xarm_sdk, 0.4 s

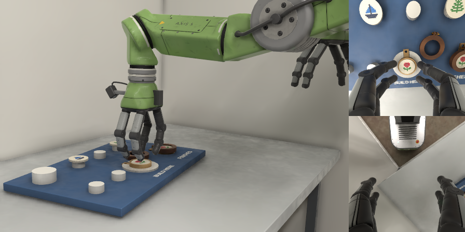R 388 -18 210, 0 0 -100, 0 100 0, 126, tips 18 -74 147, 18 74 147, -18 74 147, -18 -74 147. L 457 419 58, 0 0 -100, 62 -79 0, 42, tips 18 29 146, 18 -29 146, -18 -29 147, -18 29 146. Base. Camera -307 670 272, 91 -39 -17, -39 -92 3
right.set_servo_cartesian([388.2, -18.2, 210.2, -179.9, -0.1, 180.0])
right.set_gripper_position(850)
right.move_thumb(18.4, -73.8, 146.7)
right.move_index(18.4, 73.6, 146.7)
right.move_middle(-18.4, 73.6, 146.7)
right.move_ring(-18.4, -73.6, 146.7)
left.set_servo_cartesian([456.9, 418.6, 57.9, 179.9, -0.1, 38.1])
left.set_gripper_position(284)
left.move_thumb(18.0, 29.2, 146.3)
left.move_index(18.4, -28.9, 146.4)
left.move_middle(-18.4, -28.9, 146.8)
left.move_ring(-18.4, 29.1, 146.4)
base.move(0.0, 0.0, 0.0)

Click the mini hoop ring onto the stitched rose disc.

right.set_servo_cartesian([388.4, -18.2, 210.1, -179.9, 0.0, 180.0])
left.set_servo_cartesian([472.5, 415.6, 58.1, 179.9, 0.0, 36.6])
left.set_gripper_position(360)
left.move_thumb(18.0, 36.3, 146.3)
left.move_index(18.4, -35.9, 146.2)
left.move_middle(-18.4, -36.4, 146.6)
left.move_ring(-18.4, 36.0, 146.4)
